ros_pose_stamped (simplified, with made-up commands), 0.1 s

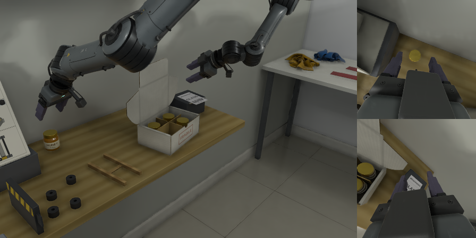R 403 -210 202, 82 0 -57, 40 -71 58, 54. L 663 289 153, 55 0 -84, -1 -100 0, 72. Base. Camera -240 935 660, 46 -76 -46, -85 -53 3
right_pose: {position: {x: 0.4026, y: -0.2098, z: 0.2017}, orientation: {x: 0.820, y: 0.337, z: 0.428, w: 0.179}}
right_gripper: {position: 0.0545}
left_pose: {position: {x: 0.6633, y: 0.2895, z: 0.1528}, orientation: {x: 0.958, y: -0.004, z: 0.286, w: 0.001}}
left_gripper: {position: 0.0721}
base: {forward: 0.0000, left: 0.0000, turn_left: 0.000}

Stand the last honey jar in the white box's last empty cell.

right_pose: {position: {x: 0.4026, y: -0.2098, z: 0.1967}, orientation: {x: 0.820, y: 0.337, z: 0.428, w: 0.179}}
left_pose: {position: {x: 0.6633, y: 0.2895, z: 0.1468}, orientation: {x: 0.958, y: -0.003, z: 0.286, w: 0.001}}
base: {forward: -0.0001, left: -0.0001, turn_left: 0.000}
